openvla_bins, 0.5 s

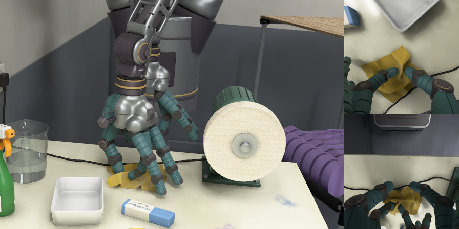R -96 60 1410, -7 96 27, 100 8 -1, 45, tips 0 -38 232, 37 164 206, 0 35 234, -37 164 207. L -132 157 1291, -8 94 33, -84 -24 48, 18, tips 0 24 230, 37 -145 221, 0 -22 233, -37 -151 218. Camera 1406, 8 -94 -33

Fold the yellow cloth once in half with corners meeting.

128 128 128 128 128 128 57 128 128 128 128 128 128 128 128 128 128 128 128 126 132 116 128 121 125 50 128 136 128 128 117 119 128 121 129 128 121 122
